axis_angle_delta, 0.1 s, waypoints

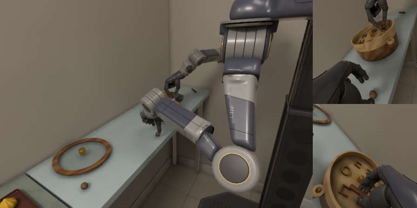R 444 -82 112, 6 2 -100, 95 32 7, 8, tips 15 33 125, 24 56 125, 6 56 125, -10 42 56, -22 42 51. L 395 165 52, 0 -22 -98, -76 63 -14, 42, tips 15 -18 124, 24 -75 125, 7 -76 125, -10 -40 66, -22 -39 59. Base. Camera 30 731 448, 50 -78 -39, -85 -52 -5

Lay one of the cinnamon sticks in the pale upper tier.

right position: -0.2 0.5 -1.2; rotation: 0.25 -0.21 0.94 0.6; gripper: 0.0; thumb: 0.1 1.2 -0.4; index: -0.1 -0.5 -0.2; middle: 0.0 -0.6 -0.2; ring: 0.0 -0.1 0.1; little: 0.1 -0.1 0.1
left position: 0.0 -0.1 0.1; gripper: 4.2; thumb: 0.0 0.0 0.0; index: 0.0 0.0 0.0; middle: 0.0 0.0 0.0; ring: 0.0 0.0 -0.1; little: 0.0 0.0 0.0
base: 0.0 0.0 0.0
